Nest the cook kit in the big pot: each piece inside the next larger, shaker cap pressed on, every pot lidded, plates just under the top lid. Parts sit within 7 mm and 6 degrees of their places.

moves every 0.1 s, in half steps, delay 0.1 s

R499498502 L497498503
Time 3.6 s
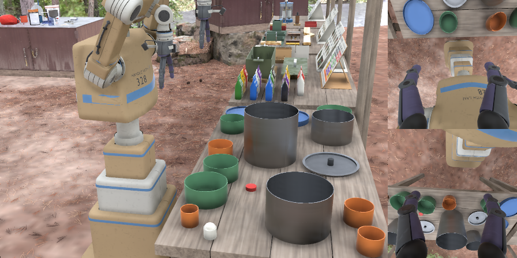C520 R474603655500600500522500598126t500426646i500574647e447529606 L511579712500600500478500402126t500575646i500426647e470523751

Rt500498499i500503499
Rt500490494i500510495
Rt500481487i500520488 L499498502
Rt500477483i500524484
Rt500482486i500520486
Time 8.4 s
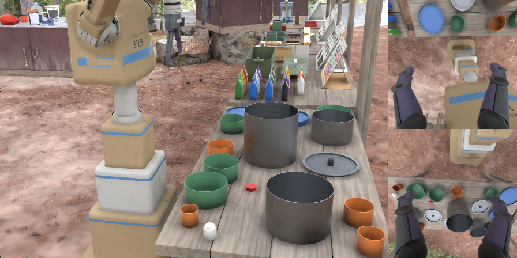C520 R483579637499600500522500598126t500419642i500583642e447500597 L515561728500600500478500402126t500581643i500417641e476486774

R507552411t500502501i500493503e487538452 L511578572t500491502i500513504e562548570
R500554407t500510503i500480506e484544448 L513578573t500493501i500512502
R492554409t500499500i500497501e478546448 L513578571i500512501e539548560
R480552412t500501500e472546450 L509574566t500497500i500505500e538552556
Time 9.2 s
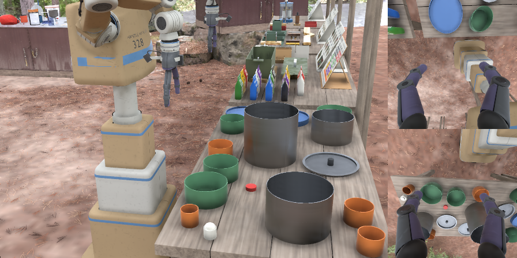C520 R481603598500600501522499598121t500430647i500568648e435518576 L521593756499600500478500402107t500564647i500441648e494505801

R497556405
R502552408 Lt500493501i500512501
R506552407 Lt500499500i500499500
R507550409e505540488 Li500497499
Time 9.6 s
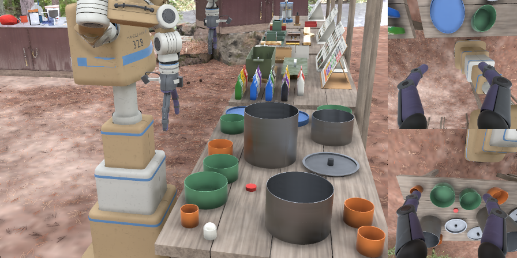C520 R481617576499600501521499598126t500427646i500572647e431530569 L521595757500600500479500402098t500560647i500445648e495507803

R507550409e512542491
R507550411e517544493
R507546417e524540498
R505536434e523532500
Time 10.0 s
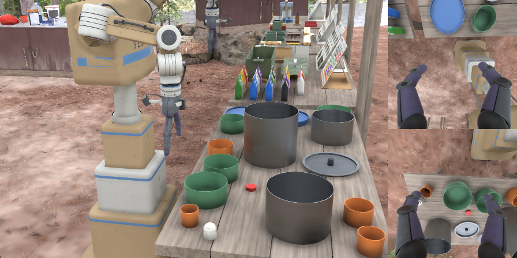C520 R482628557499600501521499598126t500427646i500572647e434539568 L521594757500600500479500402107t500562646i500439647e495507803

R503522456e521522503 L499498504
R501508479
R501500496
hold
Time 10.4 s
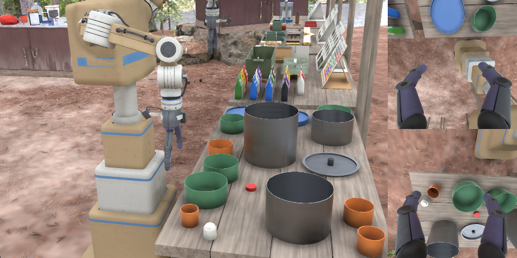C520 R483632550499600500521500598126t500427646i500572647e436542568 L521595757500600500479500402107t500562646i500438647e495507803

hold
hold
hold
R497494505 L497498503
L497496505
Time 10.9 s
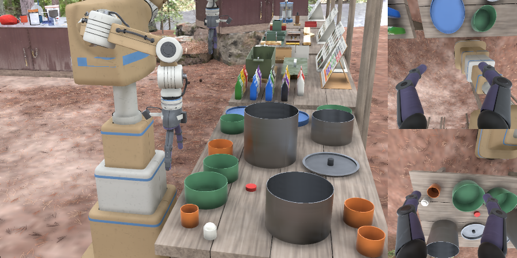C520 R483632550500600500521500598126t500427646i500572647e436542568 L521594757500600500479500402107t500562646i500438647e495507803

R497494505 L497496505
hold
hold
hold
B502496504
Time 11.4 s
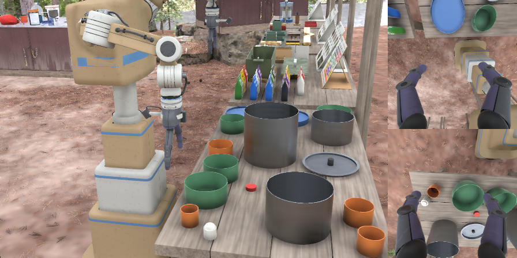C520 R483631551500600500521500598126t500427646i500572647e435542568 L521594757500600500479500402107t500562646i500438647e494506803

B507487512
B512476522
B518466531
B523458538
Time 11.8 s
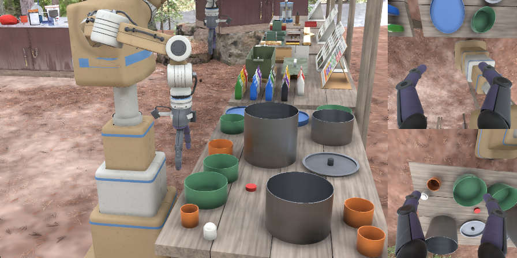C520 R492631547500600500517500599126t500427646i500572647e442542562 L521594755500600500483500401107t500562646i500438646e493507799

B527450545
B530446550
B532443553
B532443553
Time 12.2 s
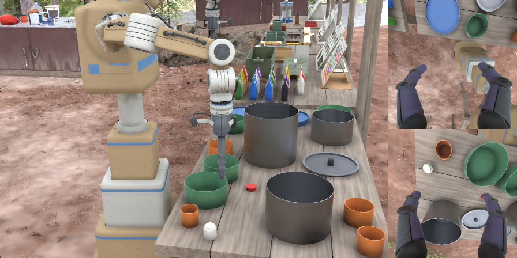C520 R525631532500600500501500600126t500427646i500572647e476542539 L521594742500600500499500400107t500562646i500438646e486507781

B531444552
B528450547
B524455541
B519463533
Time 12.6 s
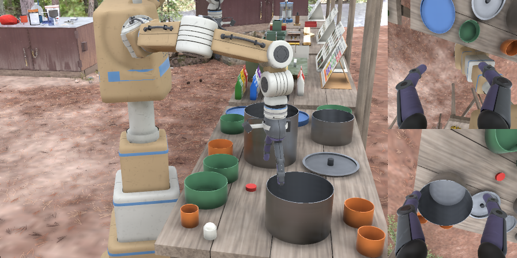C520 R558632524499600500487500599126t500427646i500572647e507542524 L523594731500600500513500401107t500562646i500438646e482507765

B514473525
B509483516
hold
hold
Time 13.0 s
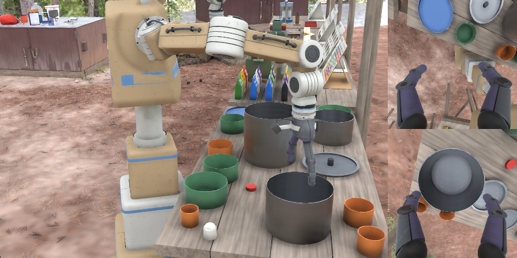C520 R569631522500600500482500598126t500427646i500572647e518542519 L524594727500600500518500402107t500562646i500438646e481507760

hold
hold
hold
hold
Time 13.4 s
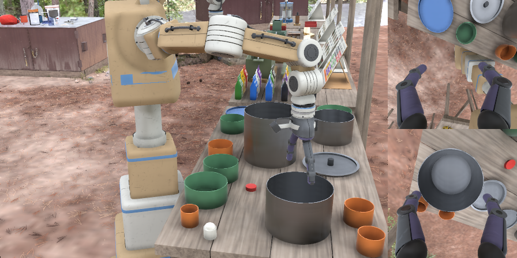C520 R569631522500600500482500598126t500427646i500572647e519542520 L524594727500600500518500402107t500562646i500438646e482506759

hold
hold
hold
hold
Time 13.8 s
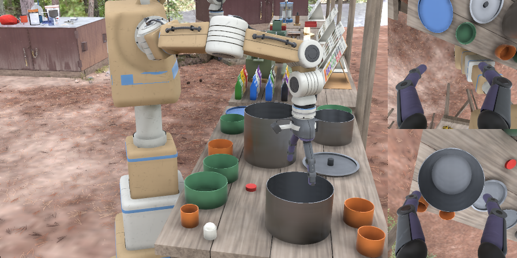C520 R569631522500600500482500598126t500427646i500572647e519542520 L524594727500600500518500402107t500562646i500438646e482506759

R498520499
R498542499
R498550499e512532505
R498546499e509538504
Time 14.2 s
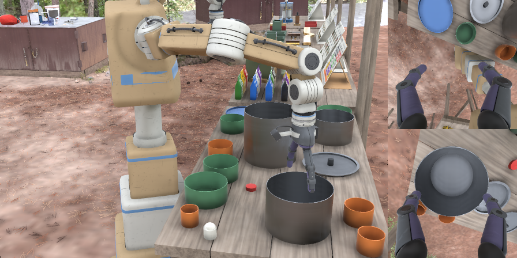C520 R569637522499600500482500598126t500427646i500572647e519544520 L524594727500600500518500402107t500562646i500438646e482506759

R498542501
R496540501
R497536503
R497536503
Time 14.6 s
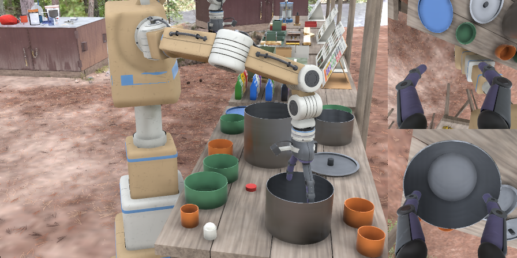C520 R569648522499600500482500598126t500427646i500572647e521551521 L524594727500600500518500402107t500562646i500438646e482507759

R499534502
R498528501t500494497i500506497
R498514501t500482489i500518489
Ri500517490
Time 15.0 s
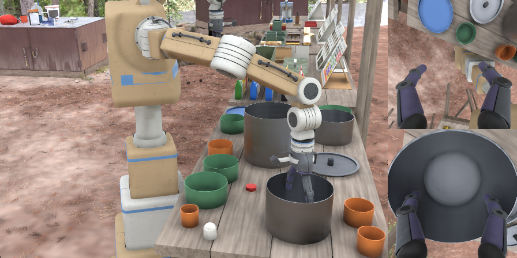C520 R569655522499600500482500598126t500424645i500575645e523555522 L524594727500600500518500402107t500562646i500438646e482507759

hold
R496494501t500488493i500516491
R496490501t500487492i500519489
R496482501t500485491i500521488
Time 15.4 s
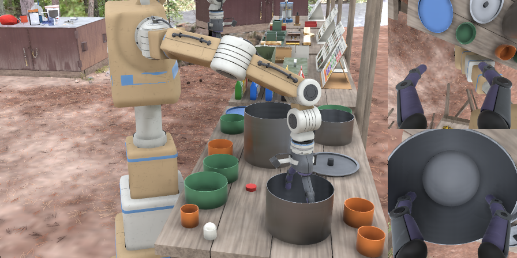C520 R569655522500600500482500598126t500419641i500576643e523555522 L524594727500600500518500402107t500562646i500438646e482507759

R499464502t500483489i500524486
R499444504t500483489i500527484
R497424513500502500500t500483488i500529481
R497410528500504500500i500533479
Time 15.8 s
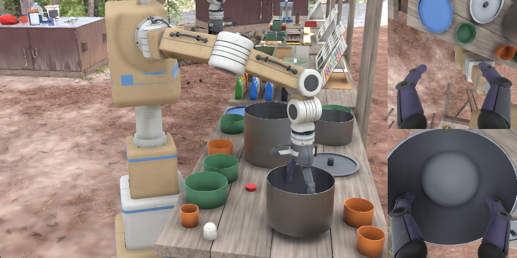C520 R569647522500600500482500598126t500418640i500575644e521552521 L524594727500600500518500402107t500562646i500438646e481507759

R497412551500506500500t500484489i500536476
R496422569500506500500i500539473
R497434582501506502500t500483489i500541470e518464520
R497438590501506502500t500482488i500543466e524456529
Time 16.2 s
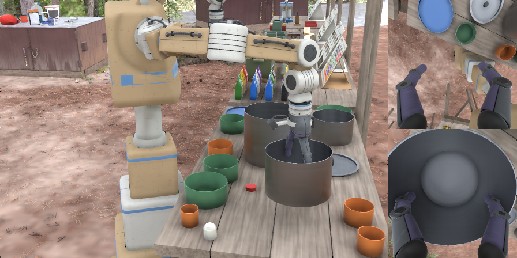C520 R569629536500600500487500599126t500420640i500575647e520543521 L524594727500600500518500402107t500562646i500438646e482507759

R497442590501506502500t500480487i500544462e526452534
R495440590500506500500t500478486i500544460e525446541
R495440590500506500500t500477485i500542462e527448547
R495440590501506502500t500476484i500540463e526450551
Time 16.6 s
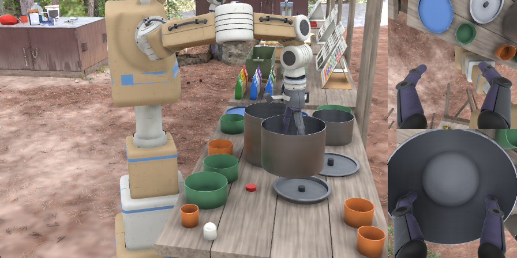C520 R569619552501600499491501600126t500421641i500576647e523535526 L524594727500600500518500402107t500562646i500438646e482506759

R495440590502506501500t500476483i500539465e525450555
R497442590502506501500t500475483i500537467e522450558
R496444584500506500500t500475482i500536468e519450561
R496450576500506500500t500475482i500534469e516460558
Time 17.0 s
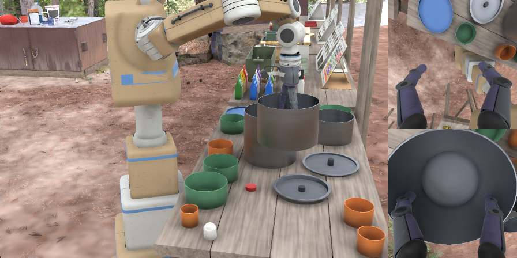C520 R569607571500600500496500600126t500419641i500575647e528524536 L524594727500600500518500402107t500562646i500438646e482506759

R496458563i500533470e512474546
R497470542502502501500t500476482i500532471e508480537
R497482521i500530472e504486524
Ri500529472
